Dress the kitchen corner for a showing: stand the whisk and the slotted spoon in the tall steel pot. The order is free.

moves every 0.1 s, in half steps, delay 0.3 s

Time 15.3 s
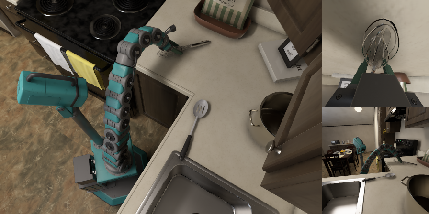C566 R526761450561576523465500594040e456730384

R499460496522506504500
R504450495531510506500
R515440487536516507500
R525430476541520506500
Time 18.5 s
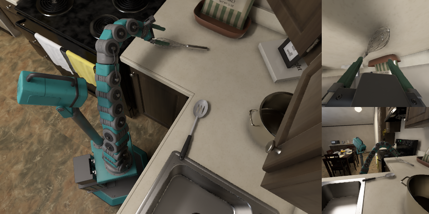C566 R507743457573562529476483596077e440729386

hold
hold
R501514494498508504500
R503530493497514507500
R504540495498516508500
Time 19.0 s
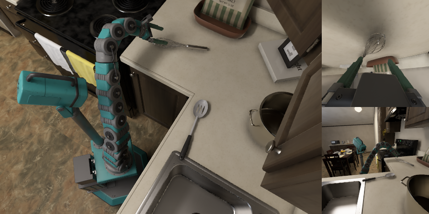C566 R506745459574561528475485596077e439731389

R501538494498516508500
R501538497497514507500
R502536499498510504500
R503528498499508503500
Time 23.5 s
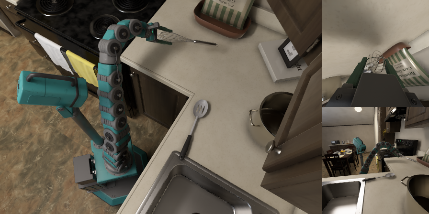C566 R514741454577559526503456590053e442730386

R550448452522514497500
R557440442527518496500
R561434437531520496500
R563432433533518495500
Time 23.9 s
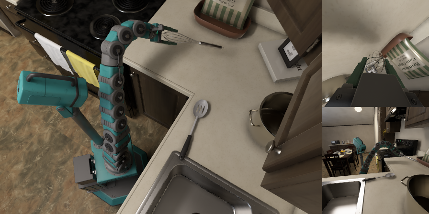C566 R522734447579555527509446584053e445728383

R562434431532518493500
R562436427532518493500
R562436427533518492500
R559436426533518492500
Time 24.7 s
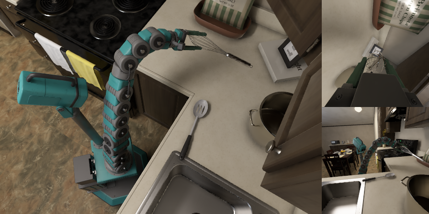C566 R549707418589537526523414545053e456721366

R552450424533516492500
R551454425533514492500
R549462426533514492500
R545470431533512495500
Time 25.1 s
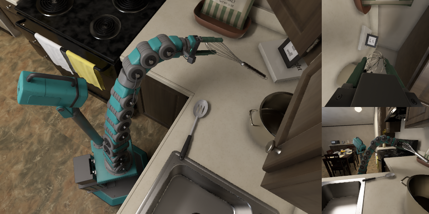C566 R562696402593527523523404518053e462719358

R536472439528512495500
R531482445525510498500
R528490452523508499500
R524494460519508499500
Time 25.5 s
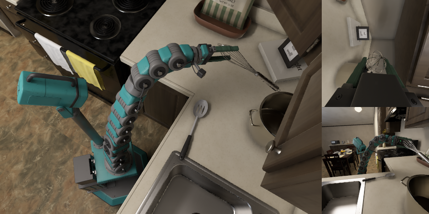C566 R573688387596518520520402492053e468718351

R518494469514506500500
R509494482509502499500
hold
hold
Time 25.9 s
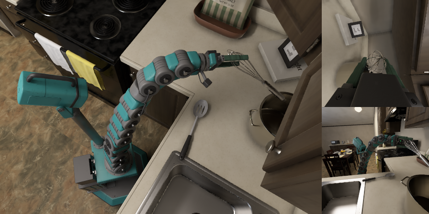C566 R579686378598515516519405475053e471718347

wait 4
R496498498
hold
hold
R498496497
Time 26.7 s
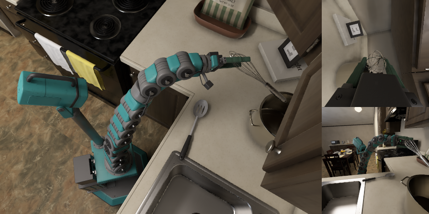C566 R580686377598515516519406473053e472718346

hold
R503498491503502501500
R513502477511504502500
R521506464519506504500
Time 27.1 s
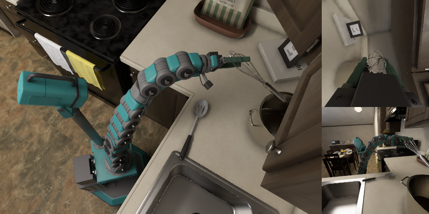C566 R579686377598515516519406473053e472718346

R527510455525508505500
R531516450529510507500
R533522449532510508500
R533526449533510509500
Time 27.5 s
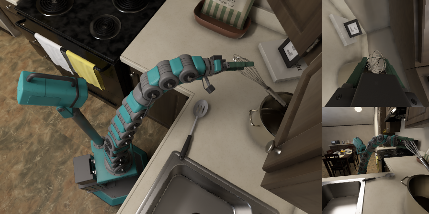C566 R583687371598516514520410462053e474719344

R533528446534510511500
R533530449531510510500
R532532454530510509500
R529532457528510510500
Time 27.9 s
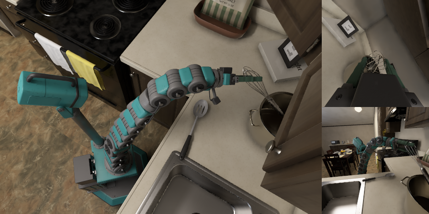C566 R591693360597520512523423440053e479720339

R528532459526508509500
R524530467522506507500
R521528471518506505500
R519526478513504505500
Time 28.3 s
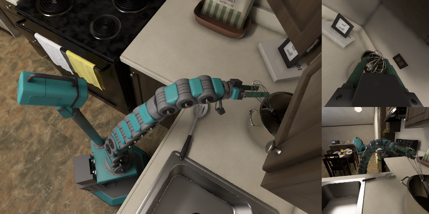C566 R598700351596525510523441423053e485722335

R516522484508502504500
R513518491
R508514494501502502500
R504508495
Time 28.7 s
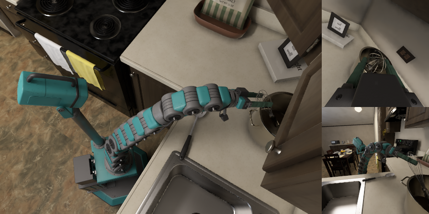C566 R604707346595529510523452415053e488724331

hold
hold
hold
hold
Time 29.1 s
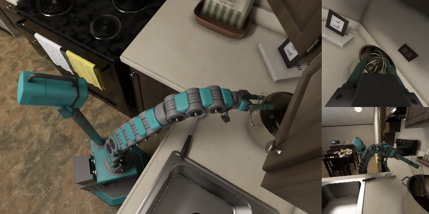C566 R606710345595530509523453415053e490725331

R498498497500498500527
hold
R501498497502500499500
R499498498
R498498497
hold
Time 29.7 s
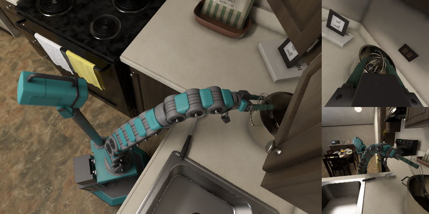C566 R606710345595530510524453415053e490725330

hold
hold
hold
hold
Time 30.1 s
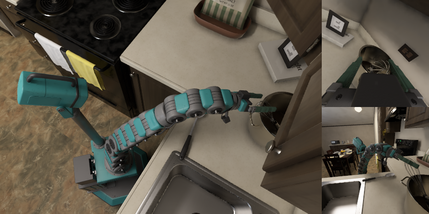C566 R606710345595530510524453415080e490725330

R472494495
R444492492
R418488490e422476466
R408492490501500502500e413476465
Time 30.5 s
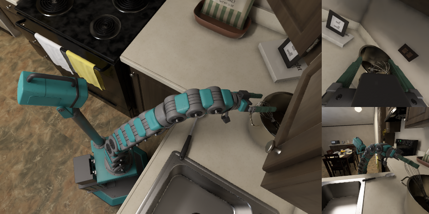C566 R605710345595530510524453415080e490725330

R400502481518508509500e410478467
R401516468538516520500
R414528466551522526500
R432534464557526527500
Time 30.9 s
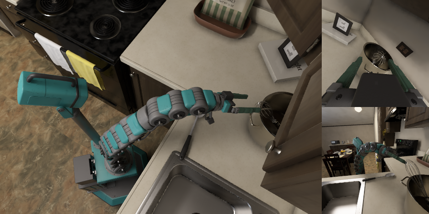C566 R587708343595530510523455413080e472719323

R442536464560526527500
R448538465561526529500
R453542466559528530500
R456538467557530531500
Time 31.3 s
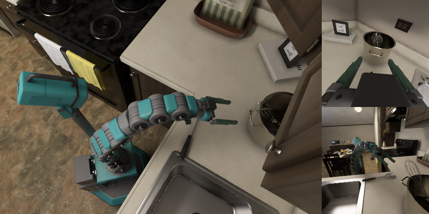C566 R569715335590542508511496401080e457716317

R454538468557530531500
R455536470556530530500
R457536469556530530500
R457534469556530530500
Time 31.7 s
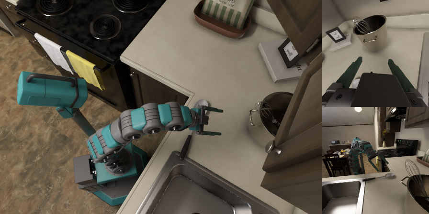C566 R559724328581557512485539409080e452716311

R457534469555528531500
R459530472553528532500
R459532472552530535500
R460532474552530535500
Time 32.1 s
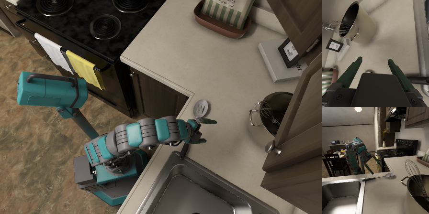C566 R549732322571567521456566439080e449717302

R460532474552528535500
R462528473551528536500
R463524474549528537500
R465524477545526537500
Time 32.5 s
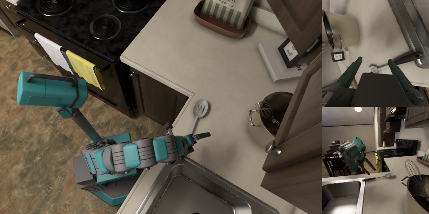C566 R540739316560572535430568481080e447719292

R470520477540524534500
R472518480536520529500
R474514484532518526500
R480510485527516525500
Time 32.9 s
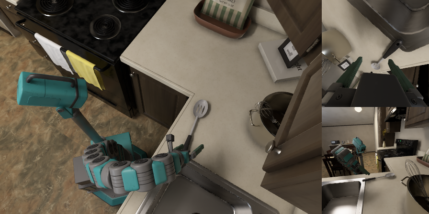C566 R532744310550571550414547519080e446724282

R485508488523512520500
R487508492518510517500
R492504496
R497500499502500503500
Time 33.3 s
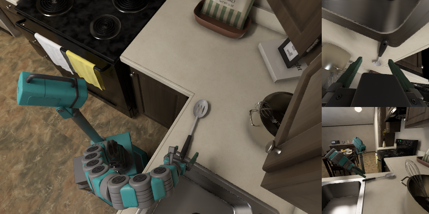C566 R527747306544567560411523539080e445728274

hold
hold
hold
hold
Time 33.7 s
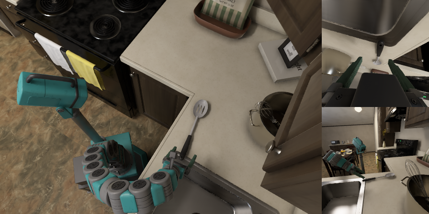C566 R526748305542565563411515543080e445730272

R501500502
R502502503
hold
R501500502
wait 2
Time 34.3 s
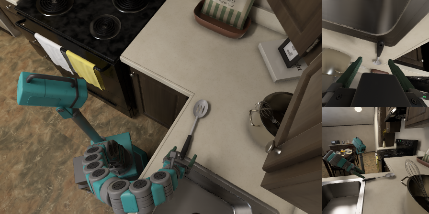C566 R526748306542565563411515543080e445730272

R502516511500498507469
R502534521500496514500
R504542524501496516500e524510496
R503540522501496516500
R503536519501496512500
R504530517500498507500
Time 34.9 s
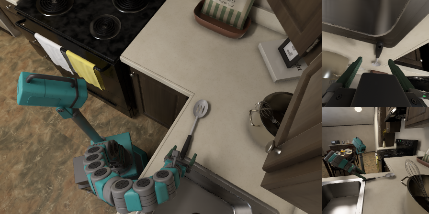C566 R526752308537567564410510542078e447730273

R503522512499498506500
R502518511
R502510506501500502500
hold
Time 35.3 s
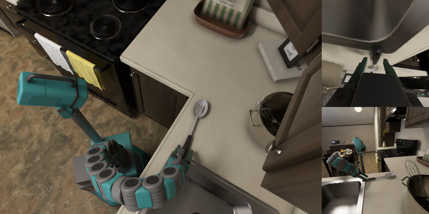C566 R527760312529570565408502540049e451732272

hold
hold
R501500502500500500460
R501500502500500500460
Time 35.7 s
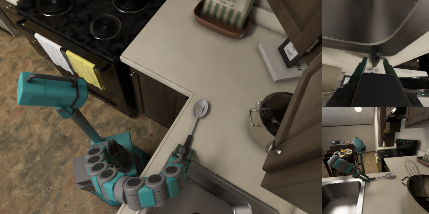C566 R528762313528570565408500539049e452733272

R500500500500500500460
R498498501500500500460
R498498501500500500467
R500500500
hold
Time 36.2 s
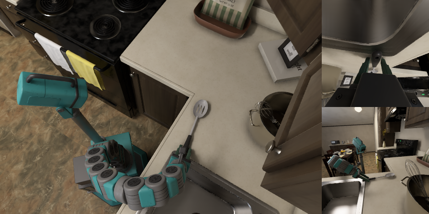C566 R528762313528570565408500539029e452733272

hold
R501494502498500497500
R503482501494500492500
R502470499493500486500
R504462499492500481500
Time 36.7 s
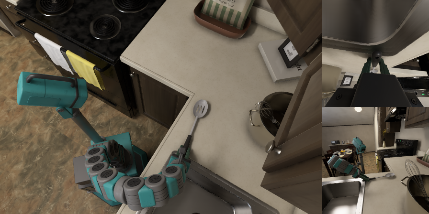C566 R528762313528570566408500539024e452733272

R507454500489500476500
R511446502485500474500
R515442504483500471500
R519442507480500470500
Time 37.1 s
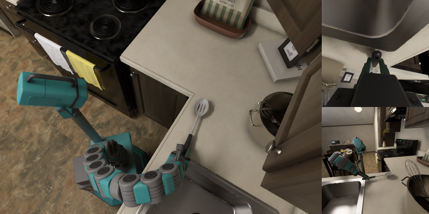C566 R528757313534571562408511539024e449730274

R522442507478500471500
R526442509478500471500
R527444511478500471500
R527448511477502472500
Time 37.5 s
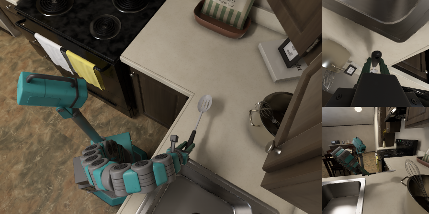C566 R531745314549570552413534535024e445724281

R529446511475502474500
R532444512475500474500
R532446512476500475500
R532446512476500475500
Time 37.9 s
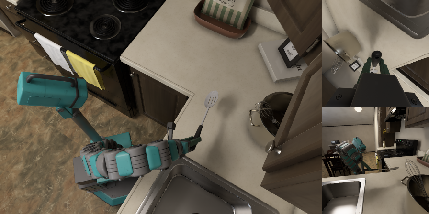C566 R537732316564567539423557527024e443719290

R532444512475500474500
R532442512475500474500
R532442512473500475500
R537444511473500475500
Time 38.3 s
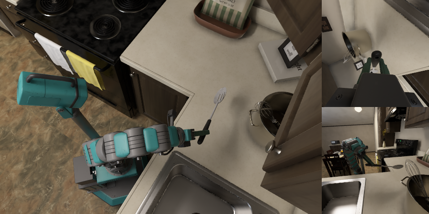C566 R544720319575560527435575514024e444715300

R538446513473500475500
R538446513474500476500
R539444512474500476500
R541444511472500476500
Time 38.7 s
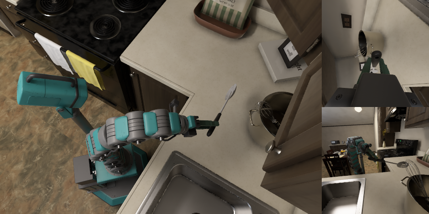C566 R551708322586549515451587497024e446713309

R540446509472500476500
R541450511472500476500
R544454509473500477500
R546458507471500479500
